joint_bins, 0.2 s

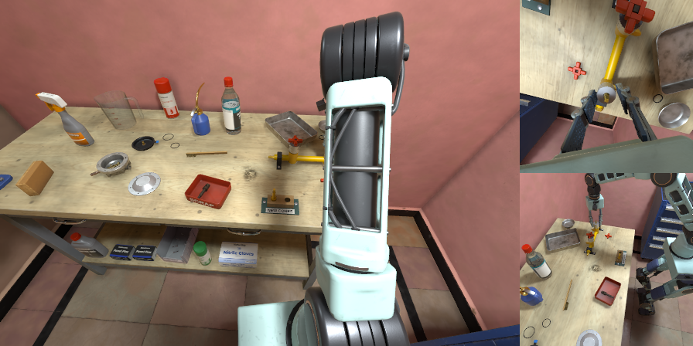R joints 3 39 -26 78 17 67 37, 571 -190 103, 0 0 -100, 93 38 0, 45. Torso joints 355. Camera -1 128 591, 68 -6 -73, -9 -100 0

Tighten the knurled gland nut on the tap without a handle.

139 125 146 128 115 126 54 83 128
